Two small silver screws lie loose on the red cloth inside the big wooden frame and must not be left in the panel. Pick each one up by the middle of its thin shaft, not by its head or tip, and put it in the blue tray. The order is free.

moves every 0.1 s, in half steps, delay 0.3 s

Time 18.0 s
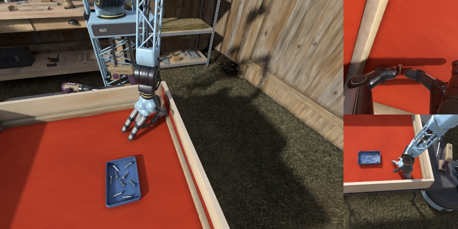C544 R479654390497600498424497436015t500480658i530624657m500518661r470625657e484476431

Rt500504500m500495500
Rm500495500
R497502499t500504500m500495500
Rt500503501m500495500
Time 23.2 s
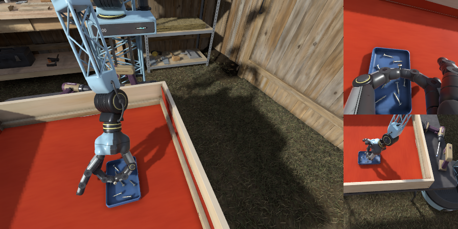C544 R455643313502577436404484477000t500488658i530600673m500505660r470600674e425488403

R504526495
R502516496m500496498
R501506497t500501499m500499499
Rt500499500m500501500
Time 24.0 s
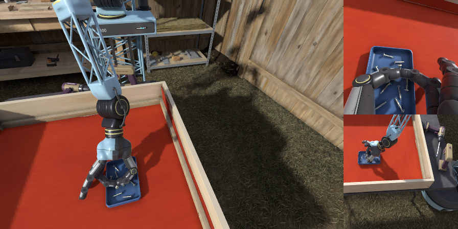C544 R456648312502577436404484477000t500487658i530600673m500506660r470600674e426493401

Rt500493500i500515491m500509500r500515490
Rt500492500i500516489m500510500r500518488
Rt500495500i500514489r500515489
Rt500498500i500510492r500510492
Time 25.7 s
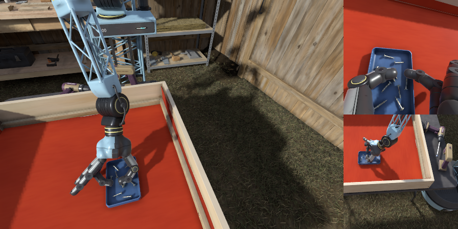C544 R456644312502577436404484477015t500480658i530622659m500518660r470624657e427486404

R495420543t500489501m500510500e502422550
R497432542t500488501m500511500e504432549
R499450533t500488504m500512504e505450539
R497466523t500488509m500512509e504466526
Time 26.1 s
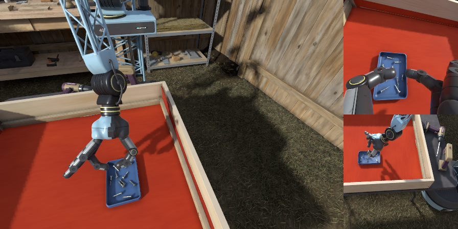C544 R456624319502577436404484477026t500475658i530622659m500524660r470624657e427468414

R498484513t500491508
hold
R500502500t500497502
Rt500499500
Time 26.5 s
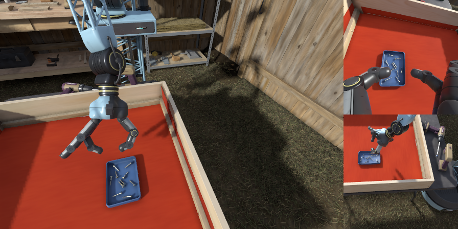C544 R456614326502577436404484477055t500461664i530622659m500539667r470624657e427460420

Rt500500499
Rt500501499
hold
hold
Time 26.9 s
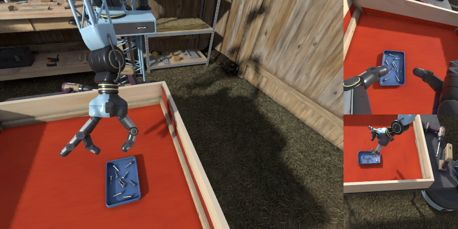C544 R456614326502577436404484477061t500456668i530622659m500541669r470624657e427460420

hold
hold
hold
hold
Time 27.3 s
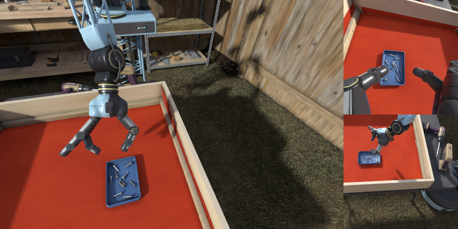C544 R456614326502577436404484477060t500457667i530622659m500541669r470624657e427460421

hold
hold
hold
hold
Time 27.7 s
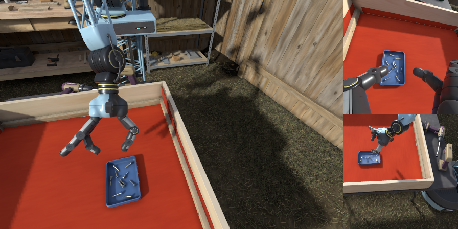C544 R456614326502577436404484477060t500457667i530622659m500541669r470624657e427460420

hold
hold
hold
hold
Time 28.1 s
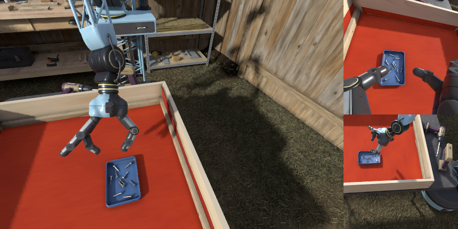C544 R456614326502577436404484477060t500457667i530622659m500541669r470624657e427460420

done
